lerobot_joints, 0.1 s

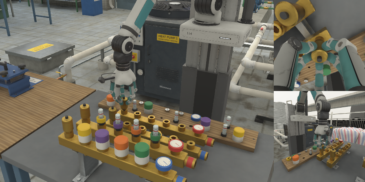R joints 16 52 86 0 41 160, 639 -168 138, 1 0 -100, -100 -7 -1, 29, tips 0 -22 146, 21 -7 146, 13 18 146, -14 19 146, -21 -7 147. Torso joints 868. Base. Camera 1520 390 712, -78 -43 -45, -49 87 0
{"j1.pos": 16.3, "j2.pos": 52.5, "j3.pos": 86.3, "j4.pos": 0.2, "j5.pos": 40.8, "j6.pos": 159.6, "grip.pos": 18, "thumb_x.pos": 0.0, "thumb_y.pos": -21.8, "thumb_z.pos": 145.8, "index_x.pos": 20.7, "index_y.pos": -6.7, "index_z.pos": 146.2, "middle_x.pos": 12.9, "middle_y.pos": 18.4, "middle_z.pos": 145.9, "ring_x.pos": -13.6, "ring_y.pos": 18.6, "ring_z.pos": 145.8, "little_x.pos": -21.3, "little_y.pos": -6.9, "little_z.pos": 146.5, "t1.pos": 867.7, "forward.pos": 0.0, "left.pos": 0.0, "turn_left.pos": 0.0}

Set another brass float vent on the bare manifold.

{"j1.pos": 16.3, "j2.pos": 52.4, "j3.pos": 86.4, "j4.pos": 0.1, "j5.pos": 40.8, "j6.pos": 159.8, "grip.pos": 9, "thumb_x.pos": 0.0, "thumb_y.pos": -13.0, "thumb_z.pos": 141.7, "index_x.pos": 9.8, "index_y.pos": -1.6, "index_z.pos": 140.3, "middle_x.pos": 4.9, "middle_y.pos": 8.5, "middle_z.pos": 140.0, "ring_x.pos": -6.8, "ring_y.pos": 9.3, "ring_z.pos": 140.7, "little_x.pos": -7.3, "little_y.pos": -0.8, "little_z.pos": 139.5, "t1.pos": 867.7, "forward.pos": -0.1, "left.pos": 0.0, "turn_left.pos": 0.0}
